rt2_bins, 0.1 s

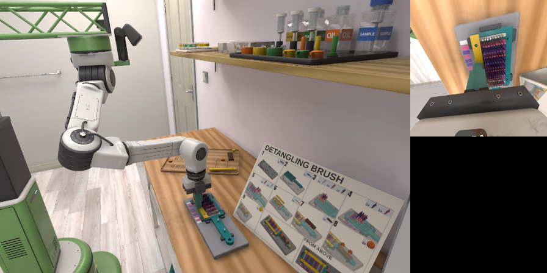R 609 -312 48, 1 0 -100, 100 5 1, 0. Base. Camera 412 -997 620, 30 87 -38, 94 -34 -4

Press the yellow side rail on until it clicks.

0 127 128 134 128 128 128 255 128 128 128
